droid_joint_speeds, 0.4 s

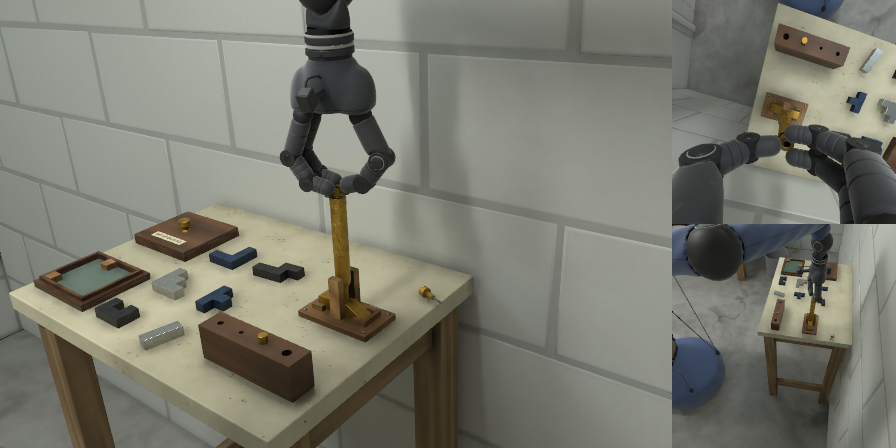R joints 105 20 -109 84 -77 15 57, 862 -53 196, 0 1 -100, -13 99 1, 3, tips 0 -15 158, 15 10 160, -15 13 161. Torso joints 680. Camera 188 -531 509, 74 54 -40, 56 -83 -7

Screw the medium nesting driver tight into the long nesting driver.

[-0.12, 0.04, 0.21, -0.01, -0.16, -0.13, 1.75, 1.00, 0.000, 0.000, 0.000, 0.000, 0.000, 0.000, 0.000, 0.000, 0.000, 0.001]
